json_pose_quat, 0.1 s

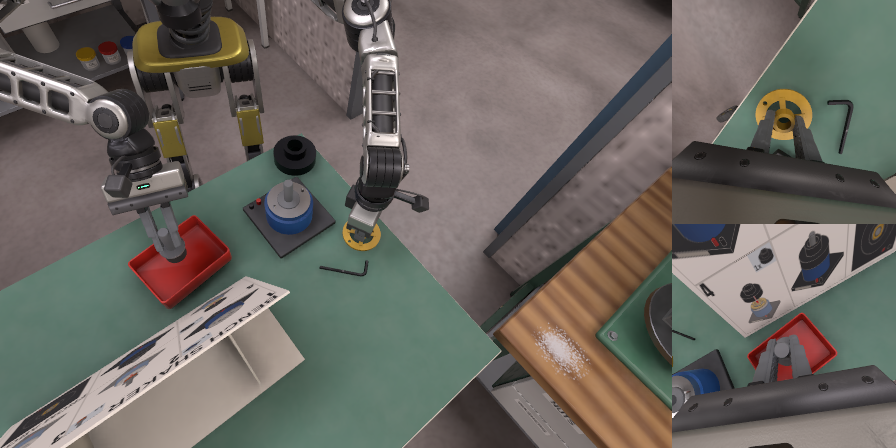R 602 -71 124, 57 5 -82, 9 -100 0, 17. L 602 286 24, 0 0 -100, 77 -64 0, 26. Camera 947 69 741, -45 20 -87, 26 96 9
{"right": {"position": [0.602, -0.071, 0.124], "rotation": [0.015, -0.953, -0.043, -0.299], "gripper": 0.017}, "left": {"position": [0.602, 0.286, 0.024], "rotation": [0.002, -0.906, -0.423, 0.000], "gripper": 0.026}}

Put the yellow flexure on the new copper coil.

{"right": {"gripper": 0.000}, "left": {"position": [0.602, 0.286, 0.037], "gripper": 0.000}}
